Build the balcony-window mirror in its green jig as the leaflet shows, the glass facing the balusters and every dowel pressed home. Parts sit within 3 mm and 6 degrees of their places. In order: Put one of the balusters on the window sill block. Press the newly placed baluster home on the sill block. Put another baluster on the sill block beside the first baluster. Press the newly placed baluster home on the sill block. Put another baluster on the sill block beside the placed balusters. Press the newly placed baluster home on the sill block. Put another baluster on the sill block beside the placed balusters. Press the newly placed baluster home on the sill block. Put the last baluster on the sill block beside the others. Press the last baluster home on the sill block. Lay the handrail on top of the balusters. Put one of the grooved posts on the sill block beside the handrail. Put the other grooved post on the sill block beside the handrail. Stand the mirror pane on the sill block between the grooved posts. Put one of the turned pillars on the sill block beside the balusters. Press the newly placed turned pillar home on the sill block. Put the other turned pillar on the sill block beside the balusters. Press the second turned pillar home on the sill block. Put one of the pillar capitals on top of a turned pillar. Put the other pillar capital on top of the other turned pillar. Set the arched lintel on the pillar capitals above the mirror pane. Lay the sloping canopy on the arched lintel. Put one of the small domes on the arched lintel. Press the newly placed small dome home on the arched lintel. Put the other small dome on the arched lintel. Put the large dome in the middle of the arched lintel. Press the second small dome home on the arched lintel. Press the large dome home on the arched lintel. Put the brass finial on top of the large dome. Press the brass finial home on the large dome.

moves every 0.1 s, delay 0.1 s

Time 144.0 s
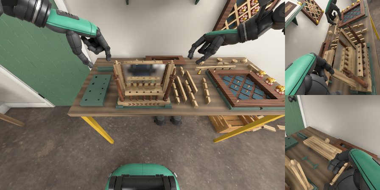C551 R555555342447582481466500594028t514525624i524568625m506568625r490540566l478539559e619541254 L464543321506599510415510449031t515484626i516420627m505456586r490460566l478461560e378526256 E500538

Li504485498m501455521
Li504491498m501474503
Lm501488500
hold
Lm500496500
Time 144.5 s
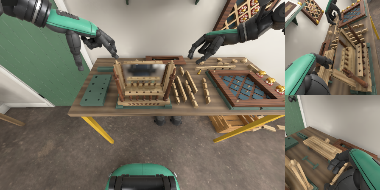C551 R555555342447582481466500594028t514525624i524568625m506568625r490540566l478539559e619541254 L464543321506599510415510449096t515512623i523395625m506398625r490460566l478461560e378526256 E500538

hold
B501496500
B502490500
L502499500 B503482500
B503475500
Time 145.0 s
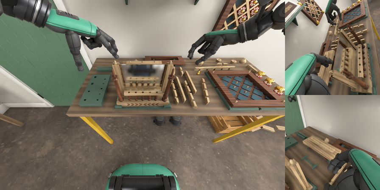C551 R555554342447583481466500594028t514525624i524568625m506568625r490540566l478539559e620541255 L464543321506599510415510449096t515512623i524394624m506394625r490460566l478461560e379526256 E500538

B505469500
B506463500
B507457500
B508451500
B509445500
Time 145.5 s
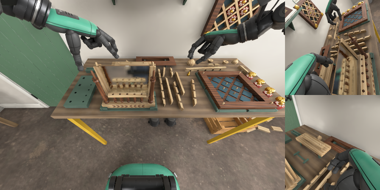C551 R555554342447582481466500594028t514525624i524568625m506568625r490540566l478539559e620541255 L464543321506599510415510449096t515512623i524394624m506394625r490460566l478461560e378526257 E500538

B509440501
B510437501
B510434500
B511430500
B511428500
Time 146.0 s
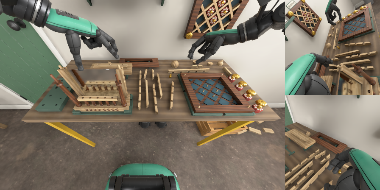C551 R555554342447582481466500594028t514525624i524568625m506568625r490540566l478539559e620541255 L464543321506599510415510449096t515512623i524394624m506394625r490460566l478461560e378526256 E500538

B512427500
B512426500
B512426500
R500500500 B511426500
B511428500
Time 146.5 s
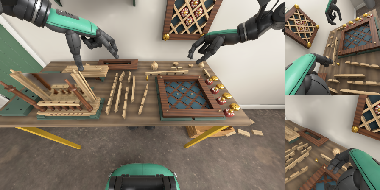C551 R555555342447582481466500594028t514525624i524568625m506568625r490540566l478539559e619541254 L464543321506599510415510449096t515512623i524394624m506394625r490460566l478461560e378526256 E500538

B511430500
B511433500
B510436501
B510440501
B509444500
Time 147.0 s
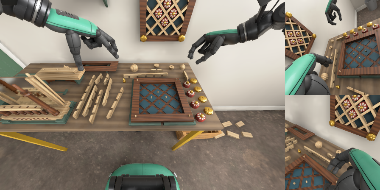C551 R555555342446582481466500594028t514525624i524568625m506568625r490540566l478539559e616541254 L464543321506599510415510449096t515512623i524394624m506394625r490460566l478461560e374526256 E500538

B508449500
B507455500
B506461500
B505467500
B504474500
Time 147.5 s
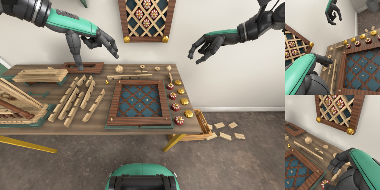C551 R555555342446582481466500594028t514525624i524568625m506568625r490540566l478539559e617541254 L464543321506599510415510449096t515512623i524394624m506394625r490460566l478461560e376526256 E500538

B503481500
B502488500
hold
hold
hold
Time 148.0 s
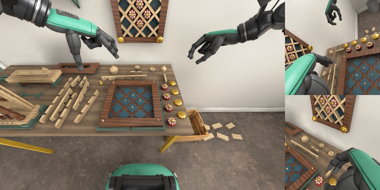C551 R555555342446582481466500594028t514525624i524568625m506568625r490540566l478539559e619541254 L464543321506599510415510449096t515512623i524394624m506394625r490460566l478461560e377526256 E500538

L503505508500497500500t500489502i500506501m500506500
L508511519499494499500t500484502i500511501m500511500
L512519530498491499500t500485501i500511500m500512500
L513523538499488499500t500489500i500507499m500512500
L514526541499486499500t500490500i500508500m500512500
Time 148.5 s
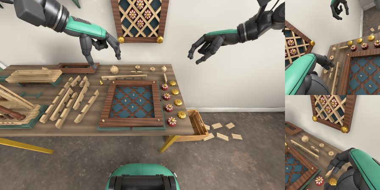C551 R555555342447582481466500594028t514525624i524568625m506568625r490540566l478539559e619541255 L467548330506599508420510441075t515496625i524407626m506406625r490460566l478461560e380527261 E500538

L515526542499486498500t500494500i500512500m500512500
L516526542499486498500t500495500i500511500m500505500e521502526
L516526542500486498500t500497500i500503500m500505500
L515525542500486499500i500502500
L515526542499486499500t500500499m500502500
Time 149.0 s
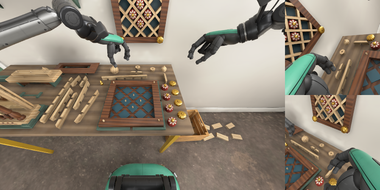C551 R555555342447582481466500594028t514525624i524568625m506568625r490540566l478539559e619541254 L475562352507600507438510422054t515487625i524418626m506419626r490460566l478461560e391529275 E500538

L515526543499486498500t500495499i500505499m500503499r500500498l501499498
L515526543500486498500t500499500i500501500m500501500r499500500l501500500
L515525543500486499500e535506522
L516525542500486499500r500500501l500500501e539505521
L515524542500486498500e542507519
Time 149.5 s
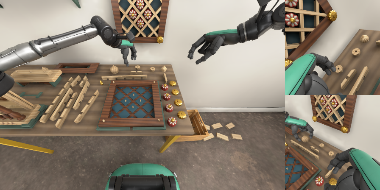C551 R555555342447582481466500594028t514525624i524568625m506568625r490540566l478539559e619541254 L483576375508600505459508409050t515486624i524421626m506421625r490460566l479461560e408533288 E500538

L514524540500487498500
L512520535500488499500
L511517529500490499500
L508511522501493499500
L505507514501495500500
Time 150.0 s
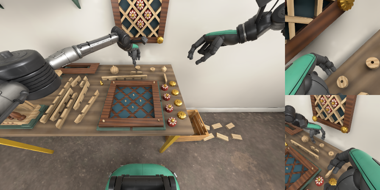C551 R555555343447582481466500594028t514525624i524568625m506568625r490540566l478539559e619541254 L490587393510599504478507403050t515486625i524420626m506421626r490460566l479461560e431538296 E500538

L502503507
hold
hold
hold
hold
hold
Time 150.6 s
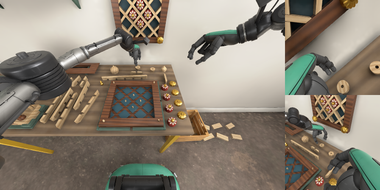C551 R555555343447582481466500594028t514525624i524568625m506568625r490540566l478539559e619542255 L491589396510599505482507402050t515486625i524421626m506421626r490460566l479461560e437539297 E500538

hold
L501499500
hold
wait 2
L500508500500499499500
L499517501
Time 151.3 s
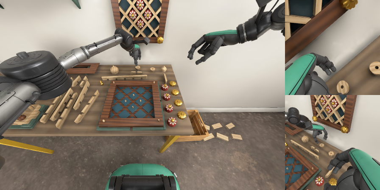C551 R555555343447582481466500594028t514525624i524568625m506568625r490540566l478539559e619541255 L492589396510599506482507402050t515486625i524421626m506421626r490460566l479461560e438539297 E500538

L499522501
L499521500
L500518500
L500514500t500497500i500503500m500503500
L500508499t500495500i500505500m500505500
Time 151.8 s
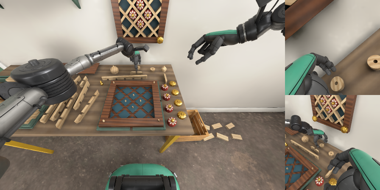C551 R555555343447582481466500594028t514525624i524568625m506568625r490540566l478539559e619541254 L491598396511599505483507402050t515486625i524421626m506421626r490460566l479461560e439544296 E500538

L500504499t500495500i500505500m500505500
L500501500t500495500i500506500m500505500
Lt500496500i500506500m500505500
Lt500496500i500506500m500505500
Lt500496500i500506500m500505500
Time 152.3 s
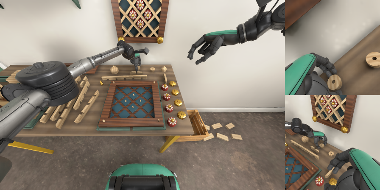C551 R555555343447582481466500594028t514525624i524568625m506568625r490540566l478539559e619542255 L492601396511599505483507402036t515479625i524429626m506428626r490460566l479461560e440545296 E500538

Lt500495500i500506500m500505500
Lt500500499i500501500m500503500
Lt500494499i500503499m500502499l500500499
Lt501488497i499505498m500504498r500500497l500500497
Lt501483496i499507498m500506497l501500497
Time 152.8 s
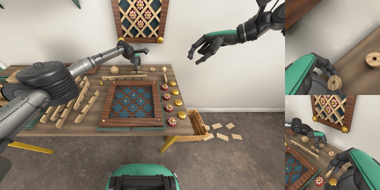C551 R555555343447582481466500594028t514525624i524568625m506568625r490540566l478539559e619542255 L492601396511599506483507402030t515478624i524433626m506433626r490460566l479461560e440545296 E500538

Lr500500497
R499500501t501497500i500503500m500503500 L500498500t501485497i499508498m500507498r500500497l501499497
R494505507501501498500t501492500i500509500m500509500 L499488499
R487511515502502495500t500490500i500510500m500510500 L499477497500501500500r500500497l500500498
R479517524503503493500 L496469486500504500500r500500497l500500498e470483499
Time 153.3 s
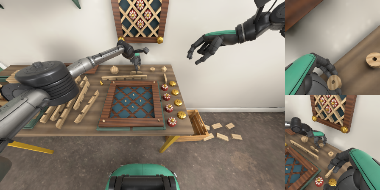C551 R554556344447583481467500594035t515522624i524572626m506572625r490540566l478539559e619542256 L491599396511599505483507402028t515476624i524434625m506432625r490460561l479460555e439544296 E500538

R474522530504504491500 L492467472499508500500
R471524534505504490500m500501500 L488467463499511500500r500499497l500499498
R471524535505504489500 L488466460499513500500
R471525535505504489500 L489467458499513500500
R471526535505505490500 L490467458499513500500r499499499l500499499e462487483
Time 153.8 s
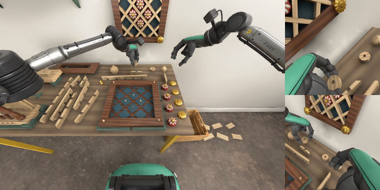C551 R541568362462592490473499596050t515514624i524579625m506579625r490540566l478539559e605546273 L487580380511599504466508406028t515476624i524434625m506433625r490459557l479459552e414535291 E500538

R471526535505505490500 L489468458499513500500e465487482
R471525535506505489500 L489467459499513499500e469489481
R471525534506505489500 L489468459498513499500t502485496r500498499e472491481
R472523533505504490500 L489467459498513500500
R476523528504504491500 L489469458498513500500
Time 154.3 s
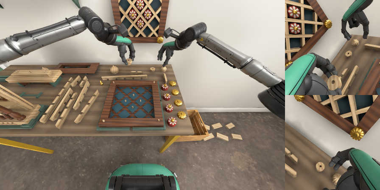C551 R527582380480598500480496598050t515514624i524579625m506579625r490540566l478539559e586547287 L481563358512599502446508416027t515476624i524434625m506433625r490457556l478458551e397530281 E500538

R480517524504503493500 L489467459499513500500
R486513517504503495500 L489467459499514500500
R491508511503502496500 L489466459499514500500
R496503506 L490467459499513500500
L490469461499512500500e487492483
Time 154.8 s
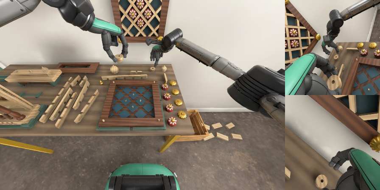C551 R519589390489599505483493598050t515514624i524579625m506579625r490540566l478539559e574546292 L475548338512599499430508429027t515476624i524434625m506433625r490457556l478458551e389527273 E500538

L491473465499511500500e489490484
L492479471499509500500e492495488
L495492481499506500500e494501492
L498504491e496504495
L499506497499502500500e498501497
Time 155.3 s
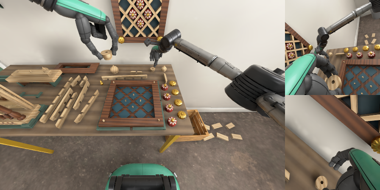C551 R519589391490599506483493598050t515514624i524579625m506579625r490540566l478539559e573547292 L471537322511599497419507442027t515476624i524434625m506433625r490457556l478458551e383525265 E500538

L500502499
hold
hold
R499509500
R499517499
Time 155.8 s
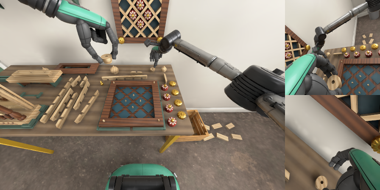C551 R519590391490599506483493598050t515514624i524579625m506579625r490540566l478539559e573547292 L471539322511599496418507443027t515476624i524434625m506433625r490457556l478458551e383525265 E500538

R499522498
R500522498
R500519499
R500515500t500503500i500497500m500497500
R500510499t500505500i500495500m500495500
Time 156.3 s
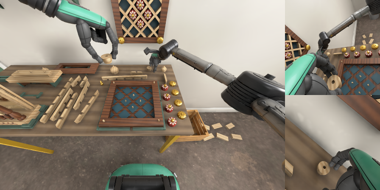C551 R519600391490599506484493598050t515514624i524580625m506579625r490540566l478539559e572551292 L471539322511599496418507443027t515476624i524434625m506433625r490457556l478458551e383525265 E500538

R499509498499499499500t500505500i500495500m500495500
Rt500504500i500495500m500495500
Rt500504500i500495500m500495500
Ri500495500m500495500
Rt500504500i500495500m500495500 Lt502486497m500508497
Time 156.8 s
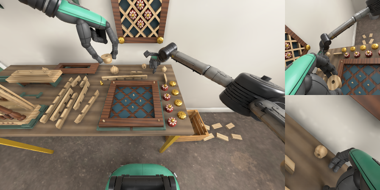C551 R519603390490599505483493598035t515521624i524572626m506571625r490540566l478539559e572552291 L471539322511599496418507443027t515476624i524434625m506433625r490457556l478458551e383525265 E500538

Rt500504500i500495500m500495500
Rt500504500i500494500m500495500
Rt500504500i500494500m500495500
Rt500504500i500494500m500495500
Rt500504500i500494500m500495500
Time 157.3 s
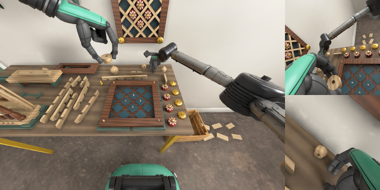C551 R519603390490599505483493598022t515527624i524564626m506563625r490540566l478539559e572552291 L471539322511599496418507443027t516476624i524434625m506433625r490457556l478458551e383525265 E500538

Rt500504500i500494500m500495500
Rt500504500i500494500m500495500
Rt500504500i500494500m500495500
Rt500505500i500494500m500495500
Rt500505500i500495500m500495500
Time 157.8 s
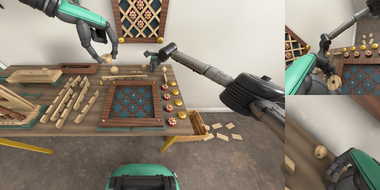C551 R519603390490599505483493598007t515533624i524555626m506555625r490540566l478539559e572552291 L471539322511599496418507443027t516476624i524434625m506433625r490457556l478458551e383525265 E500538

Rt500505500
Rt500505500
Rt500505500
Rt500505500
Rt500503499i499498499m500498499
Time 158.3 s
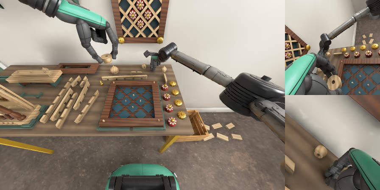C551 R519603390490599505483493598000t515539624i524551626m506551625r490540566l478539559e572552291 L471539322511599496418507443027t516476624i524434625m506433625r490457556l478458551e383525265 E500538

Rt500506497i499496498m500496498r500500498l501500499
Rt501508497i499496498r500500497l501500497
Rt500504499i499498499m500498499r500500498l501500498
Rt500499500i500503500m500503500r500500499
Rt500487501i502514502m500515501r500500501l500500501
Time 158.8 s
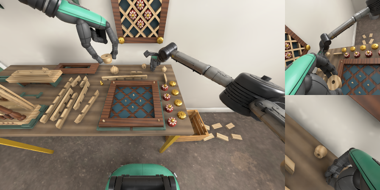C551 R519603390490599505483493598000t515541624i524550625m507550625r490540564l479539557e572552291 L471539322511599496418507443027t516476624i524434625m506433625r490457556l478458551e383525265 E500538

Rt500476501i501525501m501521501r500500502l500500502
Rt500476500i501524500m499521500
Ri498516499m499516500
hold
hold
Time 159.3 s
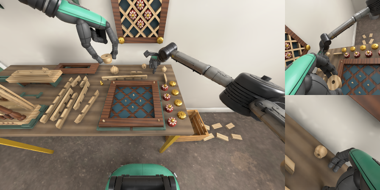C551 R519603390490599505483493598044t515517625i525577626m506575626r490540566l479539559e572552291 L471539322511599496418507443027t516476624i524434625m506433625r490457556l478458551e383525265 E500538

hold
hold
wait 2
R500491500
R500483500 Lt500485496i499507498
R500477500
